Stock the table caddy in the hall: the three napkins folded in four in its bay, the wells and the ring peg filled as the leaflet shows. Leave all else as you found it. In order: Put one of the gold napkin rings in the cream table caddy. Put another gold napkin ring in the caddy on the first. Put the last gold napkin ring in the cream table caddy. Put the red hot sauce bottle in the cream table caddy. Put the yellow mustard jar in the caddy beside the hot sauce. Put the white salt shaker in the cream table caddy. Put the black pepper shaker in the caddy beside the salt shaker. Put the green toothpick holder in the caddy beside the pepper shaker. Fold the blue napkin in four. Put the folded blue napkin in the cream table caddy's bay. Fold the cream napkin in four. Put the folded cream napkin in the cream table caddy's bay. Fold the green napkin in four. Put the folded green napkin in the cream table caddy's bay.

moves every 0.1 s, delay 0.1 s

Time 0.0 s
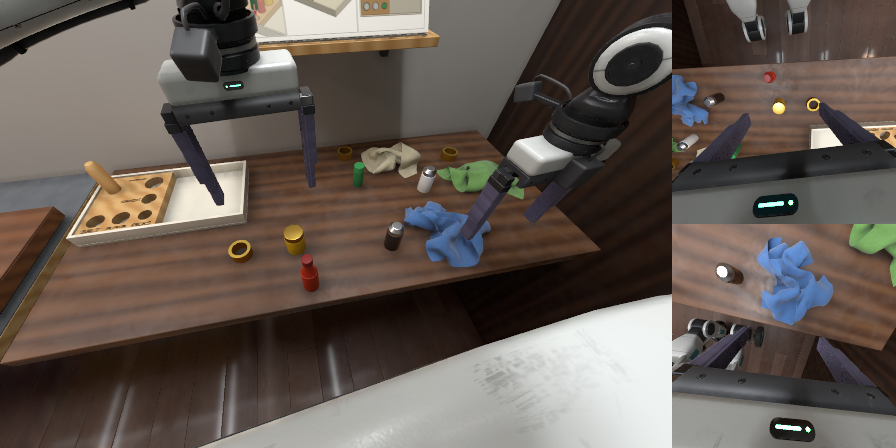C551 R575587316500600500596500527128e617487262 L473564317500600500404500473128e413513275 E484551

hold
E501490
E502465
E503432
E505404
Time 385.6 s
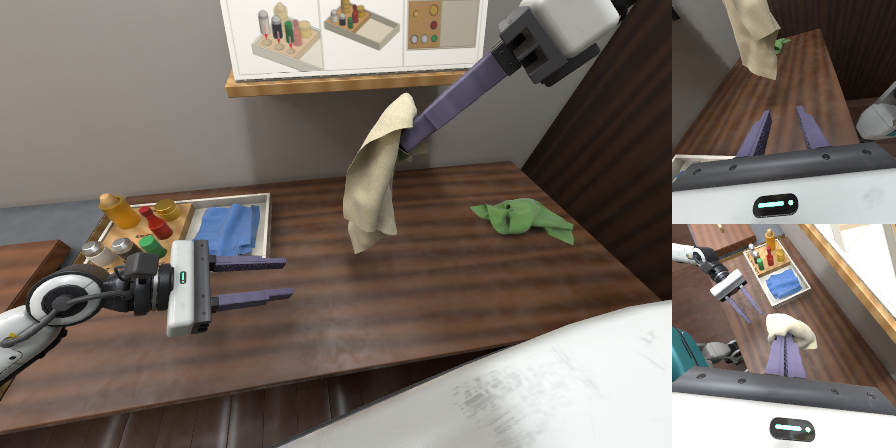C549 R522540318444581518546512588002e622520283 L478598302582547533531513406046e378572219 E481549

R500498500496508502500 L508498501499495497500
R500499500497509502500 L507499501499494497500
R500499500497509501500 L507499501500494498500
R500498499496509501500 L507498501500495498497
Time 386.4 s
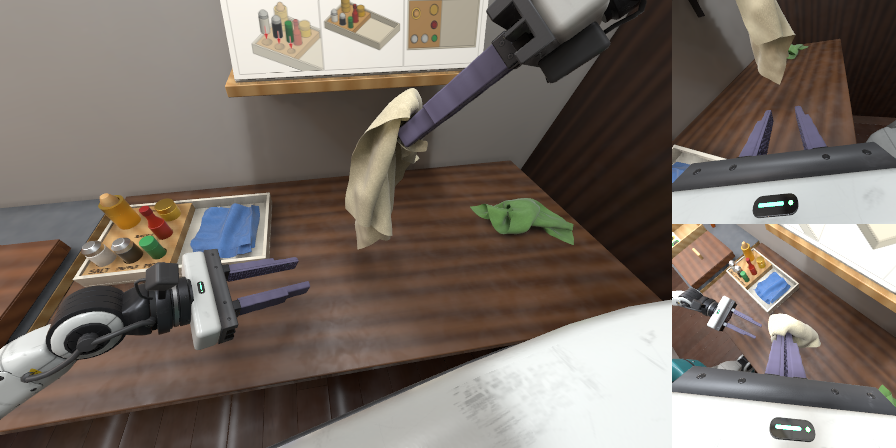C549 R522539318446581525567523571002e622518282 L485596302579542546547507412042e379575218 E481549

R500499500496508501500 L507499502499494497500
R500498500496509501500 L507499501499494497500
R500498500497509501500 L507498501499495498500
R501499500497509502500 L507498501499495498497
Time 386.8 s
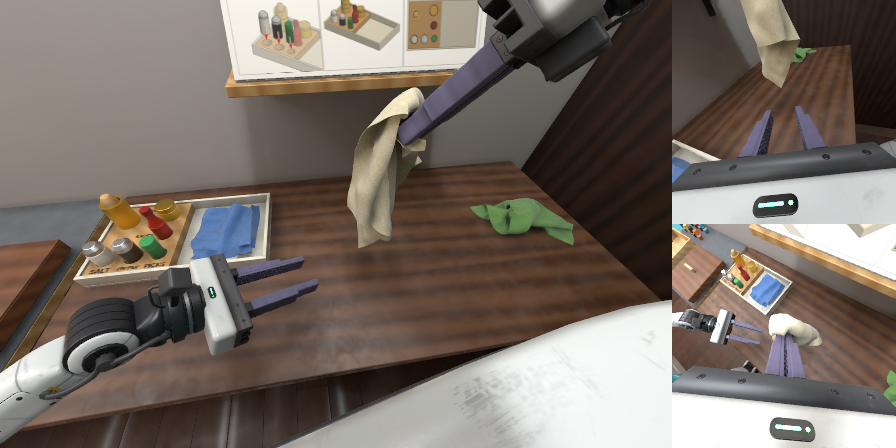C549 R522538318449581527575528560002e621517283 L488596303576539551555504416042e382579217 E481549

R501499500497508502500 L507499501499495497497
R500498500497507501500 L505499501500495498500
R499499500498505501500 L503499501500497499500
R500499500499503501500 L502500501500498499500
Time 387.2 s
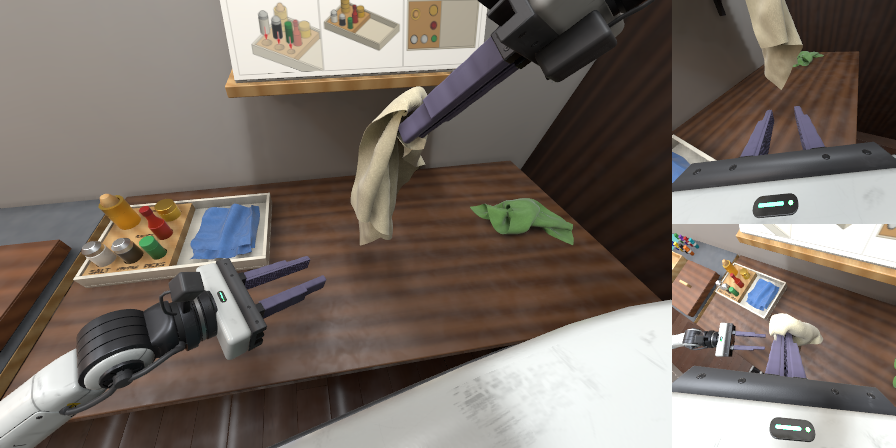C549 R522538318450582530581532549002e621516283 L491595303573537557561501421039e386585216 E481549

R501500500499502500500 L502500500
hold
hold
hold
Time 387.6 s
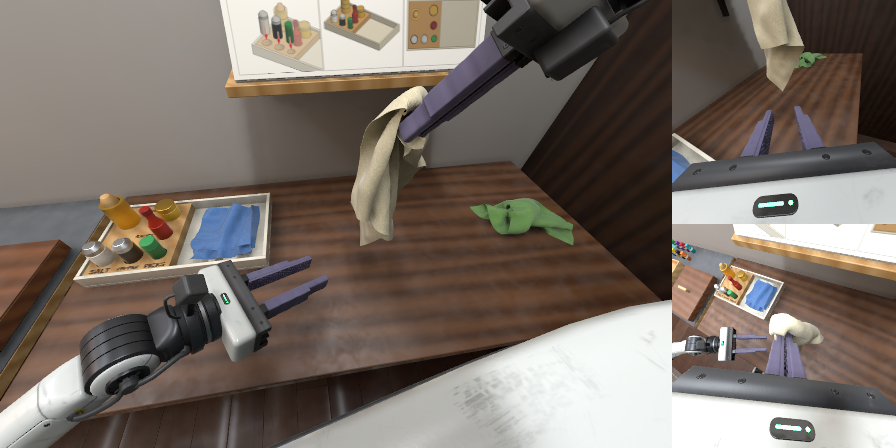C549 R522538318451582530583533545002e621516283 L491595303573537558562500422039e388586215 E481549

hold
hold
hold
hold
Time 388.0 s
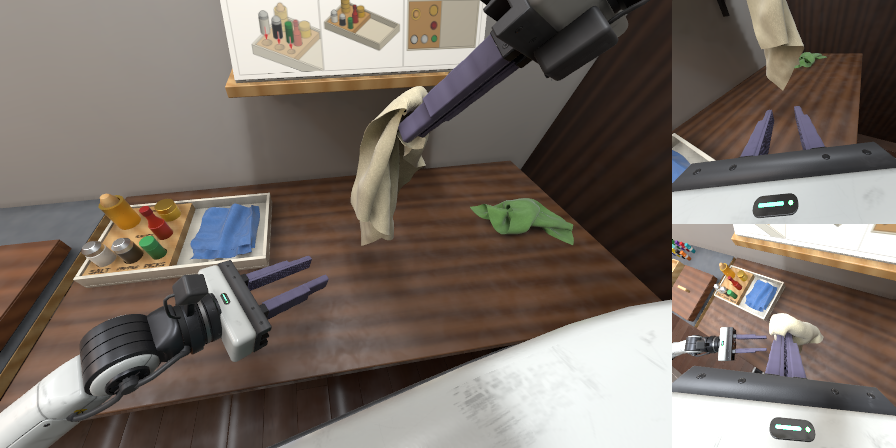C549 R522538318451582530583533545002e621516283 L491595303573537558562500422039e388586215 E481549

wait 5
L502500502500499500503
L505501503500498499505
L508501505501497498500
L511501508502497498500
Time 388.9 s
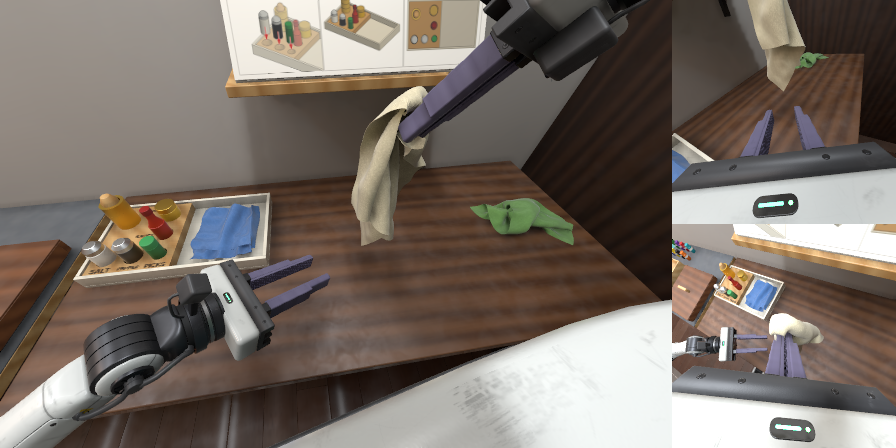C549 R522538318451582530583533545002e621516283 L492595304572536559563500423044e389588216 E481549

L513501509502496498500
L514502509501495498504e521517502
L514502510502495498500
L514501510502495498500
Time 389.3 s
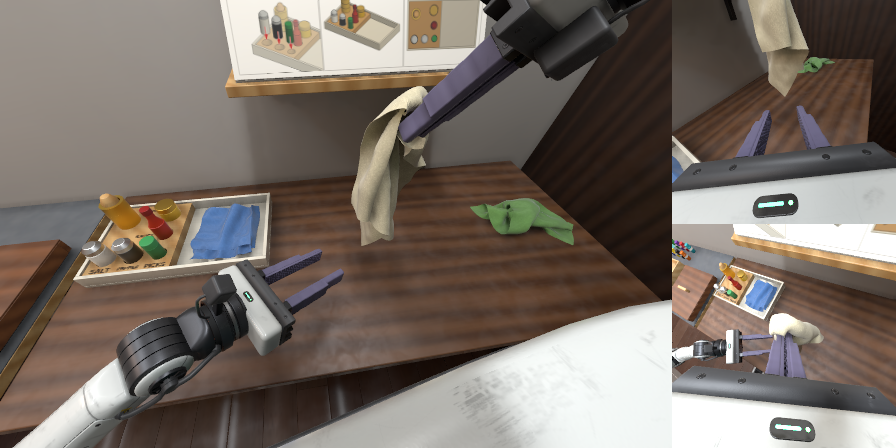C549 R522538318451582530583533545002e621516283 L498596308569533564568500427048e397595216 E481549

L514501510502495498500
L514502510502496498500
L513503510502497498500e528515496
L513503510501497498503e531515494
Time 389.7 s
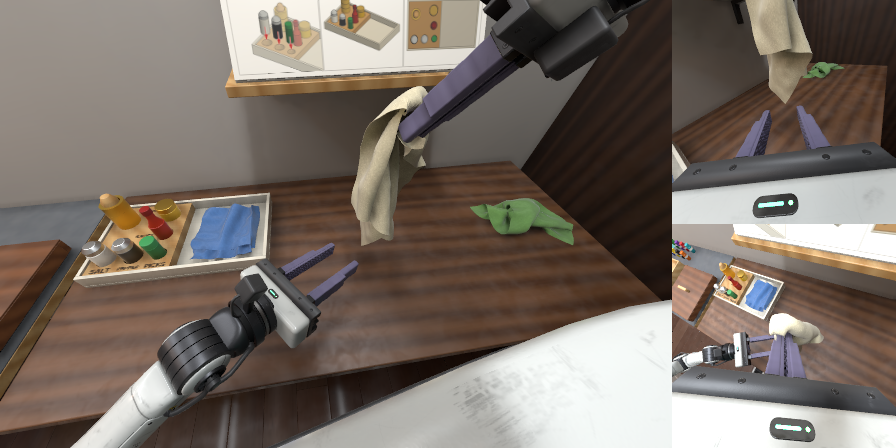C549 R522538318451582530583533545002e621516283 L504596313566528570573500431048e409602216 E481549

L512503511501498499500e529512497
L511504512e526509501
L511504512e520505506
L511503512e514502509
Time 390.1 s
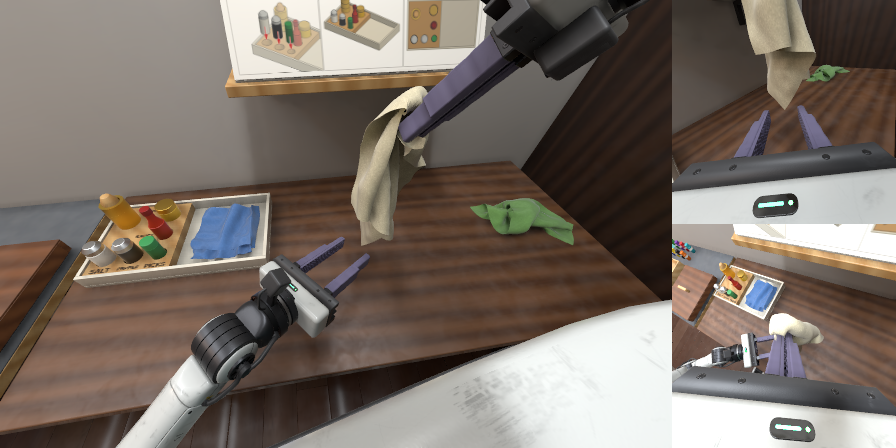C549 R522537318451582530583533545002e621516283 L510598317565526572574500433051e421607215 E481549

L510501512e511501511
L509500511e509500511
L507499507e507500508
L504499504e505500505
